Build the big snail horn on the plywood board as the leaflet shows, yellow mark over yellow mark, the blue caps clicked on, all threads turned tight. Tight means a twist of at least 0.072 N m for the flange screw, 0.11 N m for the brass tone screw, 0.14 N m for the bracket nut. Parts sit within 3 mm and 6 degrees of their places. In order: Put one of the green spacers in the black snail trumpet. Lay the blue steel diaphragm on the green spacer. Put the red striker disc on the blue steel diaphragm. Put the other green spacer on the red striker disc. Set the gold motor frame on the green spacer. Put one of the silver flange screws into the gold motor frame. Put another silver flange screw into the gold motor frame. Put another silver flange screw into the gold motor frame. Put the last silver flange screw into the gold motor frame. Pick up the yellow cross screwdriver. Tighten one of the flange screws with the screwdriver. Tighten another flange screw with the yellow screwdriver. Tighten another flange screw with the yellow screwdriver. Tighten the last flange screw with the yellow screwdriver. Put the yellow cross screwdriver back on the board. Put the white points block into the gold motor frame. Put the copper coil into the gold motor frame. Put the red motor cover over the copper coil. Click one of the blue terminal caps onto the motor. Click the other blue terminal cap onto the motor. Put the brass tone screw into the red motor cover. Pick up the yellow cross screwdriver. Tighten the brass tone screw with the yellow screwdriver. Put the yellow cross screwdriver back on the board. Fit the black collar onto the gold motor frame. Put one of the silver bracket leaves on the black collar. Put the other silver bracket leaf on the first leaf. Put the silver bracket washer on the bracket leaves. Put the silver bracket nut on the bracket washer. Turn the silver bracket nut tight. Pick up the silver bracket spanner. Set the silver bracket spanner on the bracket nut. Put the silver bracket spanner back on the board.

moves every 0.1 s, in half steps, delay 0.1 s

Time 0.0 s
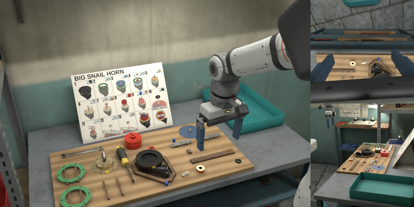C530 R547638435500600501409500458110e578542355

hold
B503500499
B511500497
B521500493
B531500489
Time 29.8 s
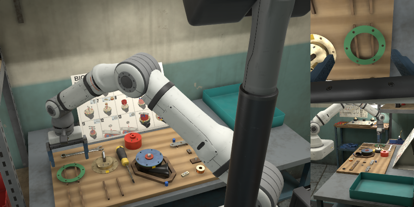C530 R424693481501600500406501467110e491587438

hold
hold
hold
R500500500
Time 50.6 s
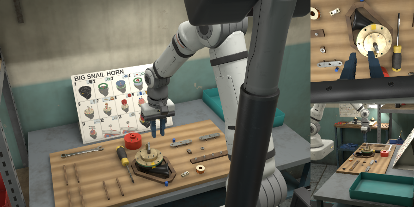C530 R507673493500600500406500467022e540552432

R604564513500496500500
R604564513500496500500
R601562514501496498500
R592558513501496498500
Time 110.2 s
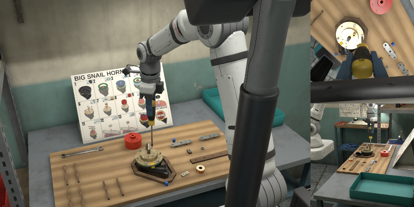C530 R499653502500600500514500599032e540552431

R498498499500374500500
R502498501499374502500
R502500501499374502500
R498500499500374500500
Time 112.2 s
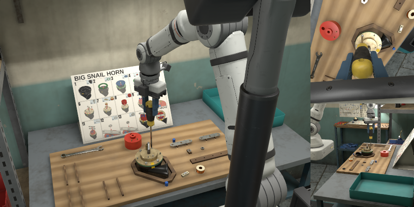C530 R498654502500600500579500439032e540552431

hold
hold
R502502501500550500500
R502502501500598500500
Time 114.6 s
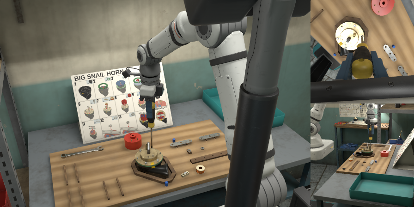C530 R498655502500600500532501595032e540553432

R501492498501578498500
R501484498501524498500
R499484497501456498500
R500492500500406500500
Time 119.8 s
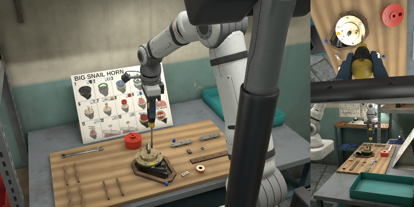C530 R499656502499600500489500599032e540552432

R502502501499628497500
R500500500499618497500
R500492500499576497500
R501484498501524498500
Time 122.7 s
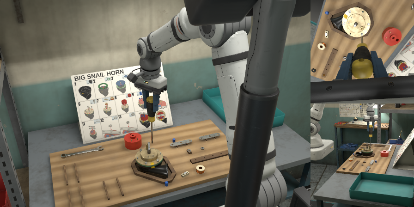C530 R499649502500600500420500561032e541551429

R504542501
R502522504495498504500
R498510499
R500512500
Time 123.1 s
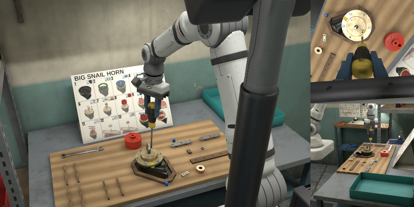C530 R499656502495600494419500558032e541553434

hold
hold
hold
R498502499
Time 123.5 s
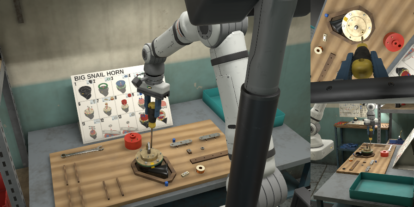C530 R500656503495600494419499558032e541553434

R500494500
R502492501
R505494503
R503506502
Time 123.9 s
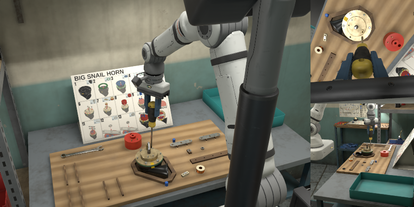C530 R500655503495600494419500558032e541553434

R502516501
R502516501
hold
hold
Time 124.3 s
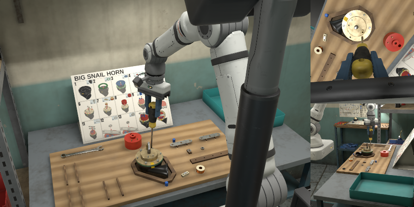C530 R500656503494600493419499558032e541553435

R500502500
R502494501
R502492501
R503494502
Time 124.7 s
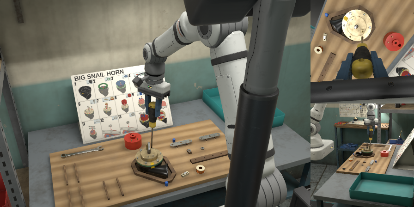C530 R500656503495600494419500558032e541553434

R502506501
R501516498501500498500
R501516498
hold
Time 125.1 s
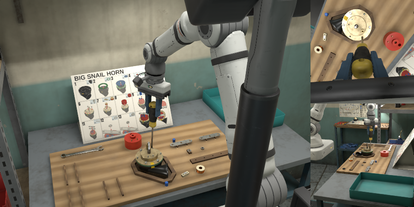C530 R500656503495600494419499558032e541553434

hold
hold
R500504500
R499494497
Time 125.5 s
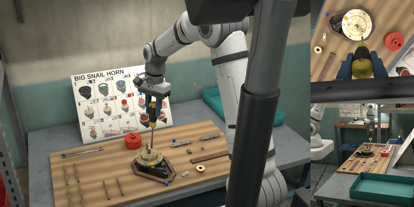C530 R500656503495600494419499558032e541553434

R497492493
R495494489
R497508491
R498518496
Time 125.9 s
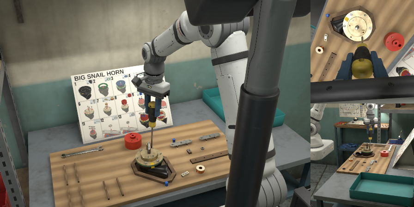C530 R500655502496600495419500558032e541553433

R500516500
hold
hold
R500502500
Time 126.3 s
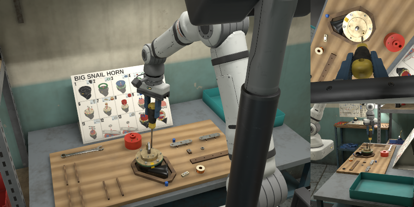C530 R500656501495600495419499558032e541553433

R500494500
R499492502
R499494504
R499508504
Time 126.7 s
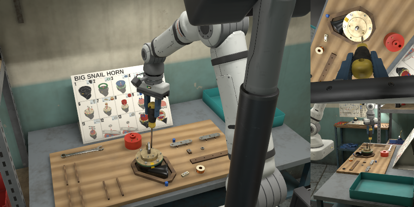C530 R499655502496600494419500558032e541553433

R501518503
R500514500
hold
hold
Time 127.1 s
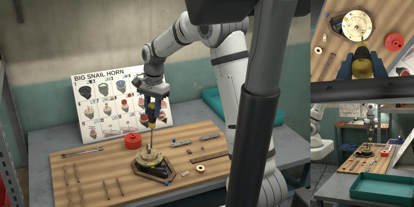C530 R500656502495600495419499558032e541553434

R498502499
R500494500
R502492501
R505494503
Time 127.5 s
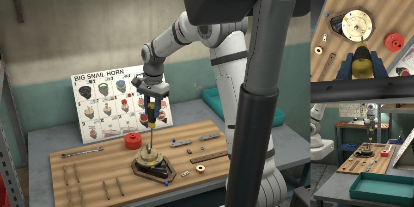C530 R499656502496600494419500558032e541553433

R505506503
R502518501
R502516501
hold
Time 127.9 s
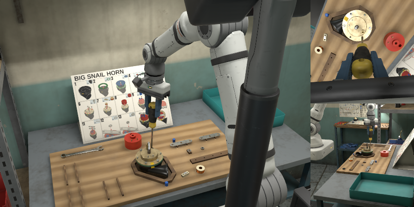C530 R500656503495600494418499558032e541553434

hold
R500502500
R500494500
R502492501
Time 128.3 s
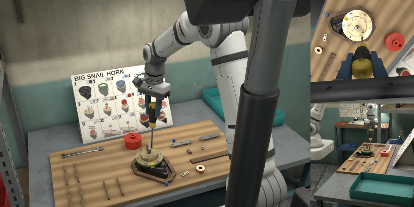C530 R500656503495600494418499558032e541553434

R503494502
R502506501
R502518501
R502516501
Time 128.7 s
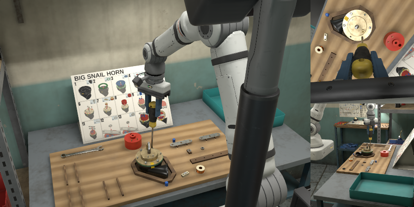C530 R500656503495600494418500558032e541553434

R502512501
hold
hold
hold
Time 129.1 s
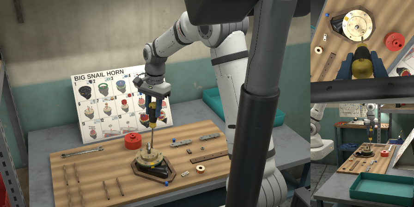C530 R500656503495600494418499558032e541553434

hold
R502504501
R502494501
R499482497505500496500
R495470497506500494500
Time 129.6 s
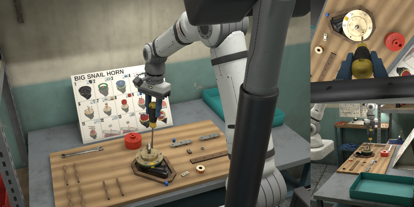C530 R500656503495600494419500558032e541553434

R491472492509500494500
R491480499506500494500
R496490502
hold
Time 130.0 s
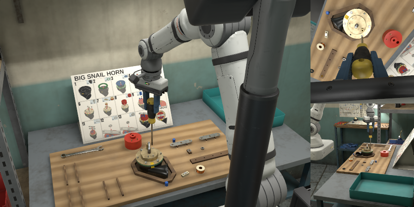C530 R499651502499600499419500558032e541552430

hold
hold
R504512498502510501500
R504524501500518500500
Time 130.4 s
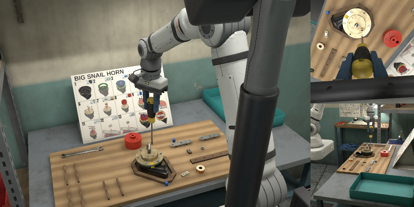C530 R499651502499600499419500558032e541552430

R506524499500516500500
R502514501
R501508498
R500508500
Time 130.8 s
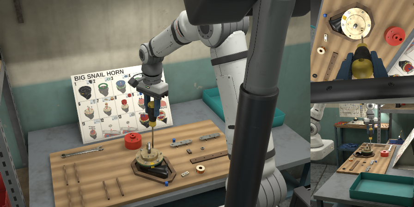C530 R500655502499600499424500565032e541552432

R500506500
hold
hold
R500502500500548500500
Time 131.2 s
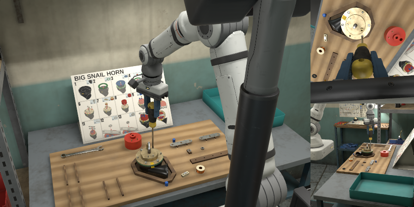C530 R500656502499600499424500565032e541552432

R500502500500596500500
R500504500500622500500
R500504500500626500500
R500504500500626500500
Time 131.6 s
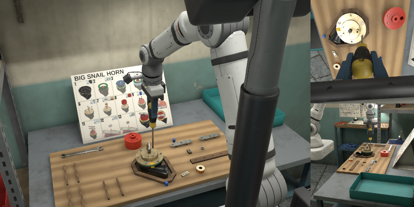C530 R500656502499600500477500597032e541552432

R502504501500622500500
R501504503500606500500
R500504500502584501500
R497504501500558500500
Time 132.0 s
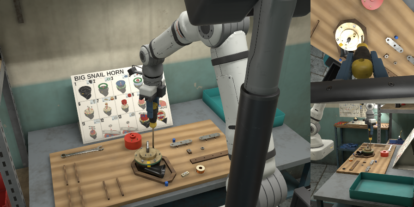C530 R500656502499600500552500585032e541552432

R498504499502540501500
R497504501500522500500
hold
hold
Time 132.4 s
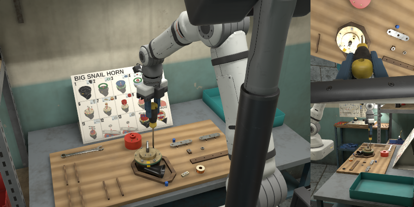C530 R500656502500600501571499570032e541552431

hold
R503504499501490503500
R503502499501482503500
R500494500
R497486501500486500500
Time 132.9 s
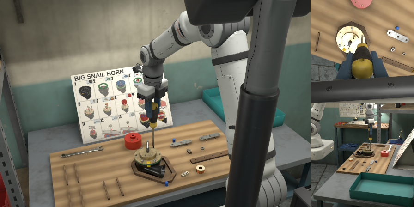C530 R500656502499600501567500574032e541552431

R496484502500452500500
R499490502500412500500
R500498500500390500500
R500500500500386500500
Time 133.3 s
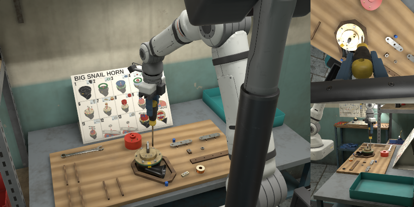C530 R500653502499600501540500592032e541552431

R499498497500384500500
R499498497500384500500
R502500501499384502500
R502502501499392502500
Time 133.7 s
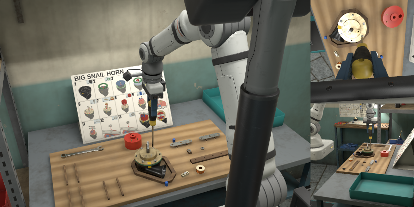C530 R500653502499600500462500592032e541552431

R500506500500428500500
R501510498
R503512499500494500500
R503510499
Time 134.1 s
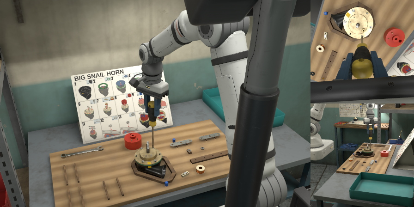C530 R500655502499600499421500561032e541552432

R501506498
hold
hold
R499504497500512500500
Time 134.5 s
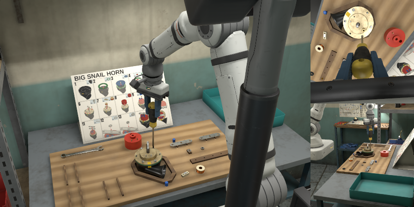C530 R500656502499600499421500561032e541552432

R499504497500524500500
R498504499498534499500
R502504501497540501500
R502504501497536501500
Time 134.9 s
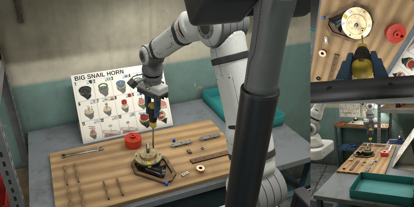C530 R500656502499600500431500573032e541552432

R503504499499528502500
R499504497500516500500
hold
hold
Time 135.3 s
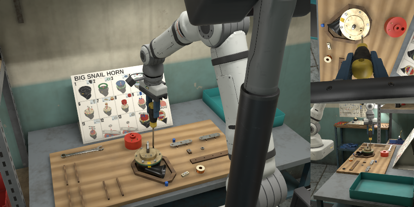C530 R500656502499600500443499582032e541552432

hold
R501504503497490501500
R501504503497482501500
R501502498500484500500
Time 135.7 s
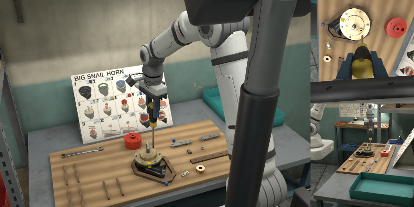C530 R500656503499600499440500580032e541552432

R501498496
R499492497
R500482500
R500470500
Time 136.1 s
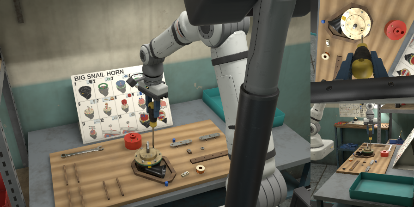C530 R500655502499600500436500577032e541552431

R501466498
R500476500
R500490500
hold
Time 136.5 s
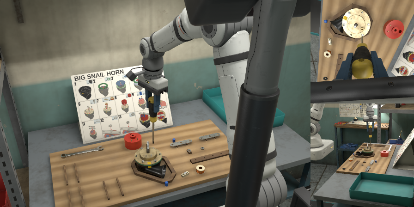C530 R500650502499600500436500577032e542551429

hold
R496498499500456500500
R488498500500410500500
R487500498500386500500
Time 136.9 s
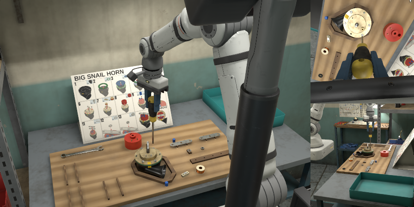C530 R500649502499600499423500563032e542551429

R487500498500386500500
R488498500499386502500
R487498501499386502500
R487498498500388500500
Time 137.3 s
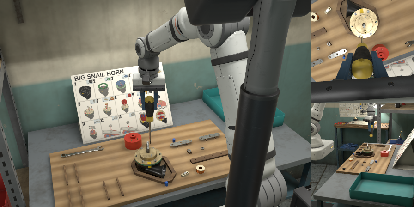C530 R497649502500600498401500489032e541552430

R487498498500388500500
R485498497500386500500
R485500497500386500500
R488500497502386501500
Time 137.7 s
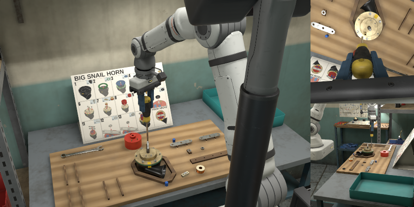C530 R494649502501600499438500421032e539552431

R490498501499386502500
R488498500500386500500
R487498498500386500500
R489498495502386501500
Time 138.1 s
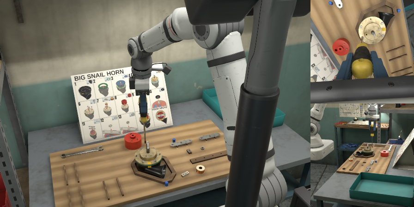C530 R492649502502600500513500401032e538553431

R490498501499386502500
R488500500500386500500
R487500498500392500500
R493498496502430501500
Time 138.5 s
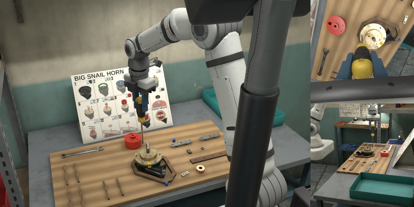C530 R489649501501600501580500440032e537553431

hold
R500498500500494500500
R499500502
hold
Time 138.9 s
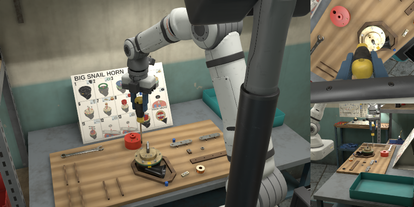C530 R488649501501600502591500459032e537553430

hold
R500506500500528500500
R500514500500556500500
R501520498500572500500
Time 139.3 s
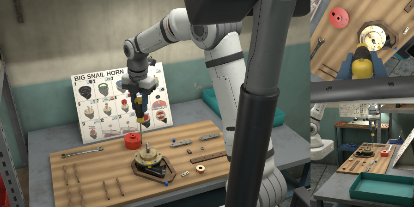C530 R488650501501600501586500448032e537553431

R501518498500566500500
R501514498500542500500
R500512500500518500500
R500510500
